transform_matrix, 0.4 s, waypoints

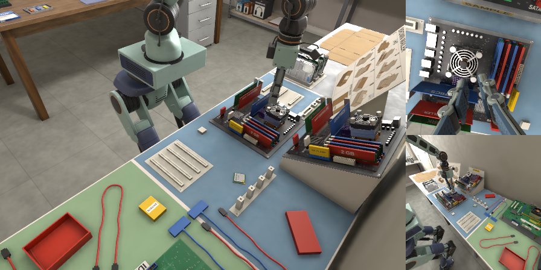R 462 89 136, 0 0 -100, 46 -89 0, 19. Base. Camera 771 -612 630, -47 55 -69, 73 68 5
matrix: 0.886 0.464 0.005 0.462 0.464 -0.886 0.003 0.089 0.006 -0.001 -1.000 0.136; gripper: 0.019
base: 0.000 0.000 0.000

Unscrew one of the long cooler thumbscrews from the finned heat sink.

matrix: 0.906 0.424 0.005 0.457 0.424 -0.906 0.004 0.087 0.006 -0.001 -1.000 0.094
